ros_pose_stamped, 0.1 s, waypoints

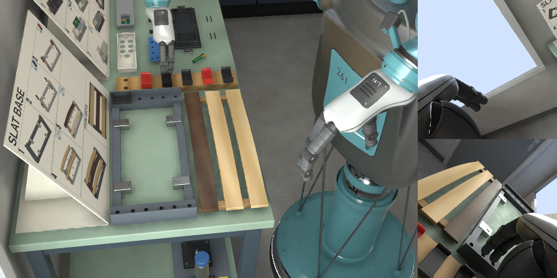R 442 -377 85, 1 1 -100, 35 94 1, 54, tips 15 12 124, 21 81 125, 4 81 125. L 468 289 397, 0 0 -100, -100 0 0, 96, tips 15 12 123, 21 -106 124, 4 -106 125. Base. Camera 876 658 961, -33 -61 -72, -89 46 2
right_pose: {position: {x: 0.4417, y: -0.3772, z: 0.0846}, orientation: {x: 0.180, y: 0.984, z: 0.003, w: 0.002}}
right_gripper: {position: 0.0541}
right_thumb: {thumb_x: 0.0149, thumb_y: 0.0119, thumb_z: 0.1242}
right_index: {index_x: 0.0215, index_y: 0.0809, index_z: 0.1252}
right_middle: {middle_x: 0.0039, middle_y: 0.0812, middle_z: 0.1249}
left_pose: {position: {x: 0.4684, y: 0.2894, z: 0.3970}, orientation: {x: 0.707, y: -0.707, z: 0.001, w: 0.000}}
left_gripper: {position: 0.0960}
left_thumb: {thumb_x: 0.0152, thumb_y: 0.0120, thumb_z: 0.1231}
left_index: {index_x: 0.0212, index_y: -0.1057, index_z: 0.1242}
left_middle: {middle_x: 0.0041, middle_y: -0.1062, middle_z: 0.1253}
base: {forward: 0.0000, left: 0.0000, turn_left: 0.000}

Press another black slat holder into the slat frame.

right_pose: {position: {x: 0.4417, y: -0.3772, z: 0.0786}, orientation: {x: 0.182, y: 0.983, z: 0.002, w: 0.001}}
right_gripper: {position: 0.0549}
right_thumb: {thumb_x: 0.0151, thumb_y: 0.0114, thumb_z: 0.1242}
right_index: {index_x: 0.0215, index_y: 0.0807, index_z: 0.1252}
right_middle: {middle_x: 0.0039, middle_y: 0.0811, middle_z: 0.1249}
left_pose: {position: {x: 0.4692, y: 0.2899, z: 0.3961}, orientation: {x: 0.707, y: -0.707, z: 0.000, w: 0.000}}
base: {forward: 0.0002, left: 0.0004, turn_left: 0.000}
